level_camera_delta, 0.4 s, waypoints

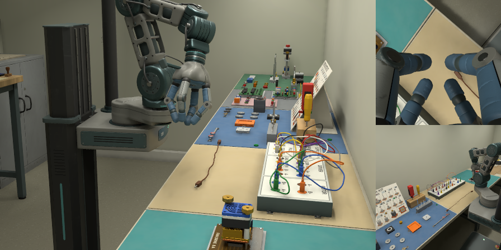R -5 310 1311, -16 91 -38, 29 41 86, 32, tips 0 -26 158, 25 0 158, 0 25 157, -25 0 158. Base. Camera 525, 0 24 97, 100 -1 0

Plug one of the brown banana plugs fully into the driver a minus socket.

R526540518500456524501i499500499m500500499r500500500 B500500500
